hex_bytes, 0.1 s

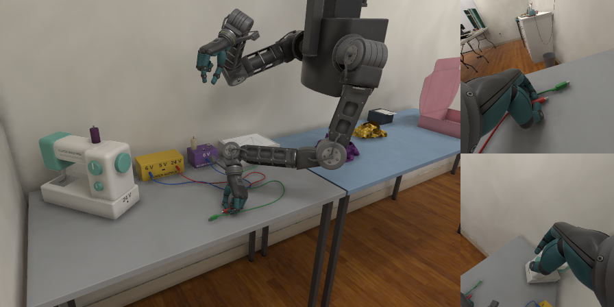R -66 183 1003, -18 97 -18, -70 -25 -67, 10, tips 15 29 124, 15 65 126, 7 43 74, -10 40 66. L -3 645 938, -31 93 -21, -54 1 84, 0, tips 17 -35 106, 19 -55 108, 7 -44 67, -10 -40 60. Base. Camera 1443, 0 40 92, 100 -1 0

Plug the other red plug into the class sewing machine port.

800800800800800800E448008008008008008008008008008008008008048087E2800800800FFF80080080080280D7F48008007E88007F37EE800800800
